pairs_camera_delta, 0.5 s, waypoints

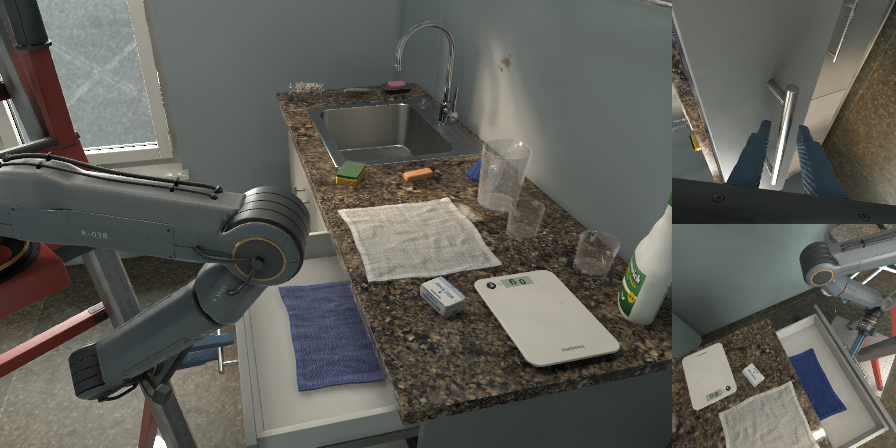R -242 260 1055, 58 6 82, -56 76 34, 34. Camera 1596, 0 -84 -55

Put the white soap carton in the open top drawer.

position x=-16 y=-4 z=-25 rotation rx=+2.5 ry=-3.0 rz=-1.4
